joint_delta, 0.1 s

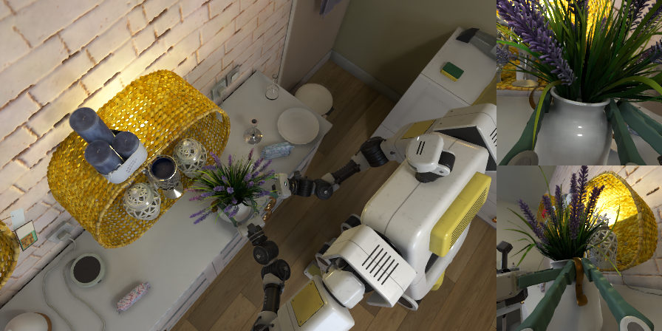R joints 59 -3 -89 69 45 18 -144, 533 242 968, 55 72 42, 79 -61 0, 12. L joints 35 63 -64 121 53 -6 -142, 556 328 965, 96 -26 5, -26 -97 0, 111. Torso joints 438. Camera 253 629 2285, 25 -30 -92, -71 -70 4

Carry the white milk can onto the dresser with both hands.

R498500502495502506504488 L498503498497498514511481
